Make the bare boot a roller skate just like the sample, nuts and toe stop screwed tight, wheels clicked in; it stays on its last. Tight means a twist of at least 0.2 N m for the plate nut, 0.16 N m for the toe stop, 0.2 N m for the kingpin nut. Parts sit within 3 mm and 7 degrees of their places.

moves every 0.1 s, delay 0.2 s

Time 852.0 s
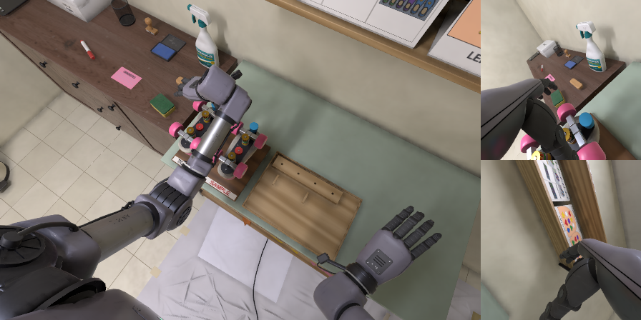C569 R593643259582544537517420557096t515488623i526605624m505606625r484606622l460602603e515647152 L472665363503600502576499435096t515533610i528374610m505373611r482373607l456379587e460642274 E533569

L501500499499498501500
L500500499
hold
hold
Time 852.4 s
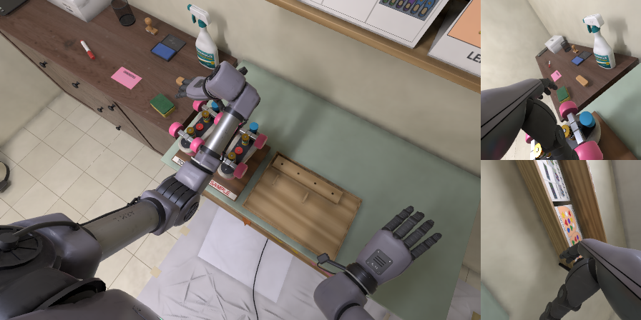C569 R593643260582544537517420557096t515488623i526605624m505606625r484606622l460602603e515647152 L473665363500600500579500439096t515533610i528374610m505373611r482373607l456379587e462641276 E533569

L500507500t500497503i500504503m500503503r500502502l500501502
L500515499500501500500t500497504i500501501m500499500r501505505l501504504
L500520499t500495503i500503501m500501500l501504505
L501521499t500499501i500501501m500502501r500500501l500501501
L501518500t500498502m500501501r500501501l500500499
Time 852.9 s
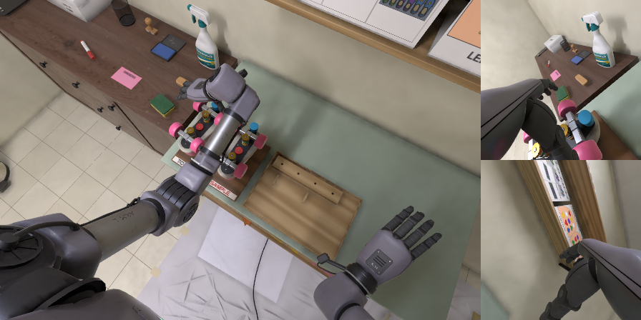C569 R593643260582544537517420557096t515488623i526605624m505606625r484606622l460602603e515647152 L473669362500600500579500438096t515531613i528376612m505374612r482376610l457383591e461642274 E533569

L500513500t499492504i500504502m500502501r500501500l500501500
L500507500t499485508i500508504m500504502l500501501
L500502499500501500500t500502500i500501501m500501501
Lt500502499i500497499m500499500r500502501l500501502
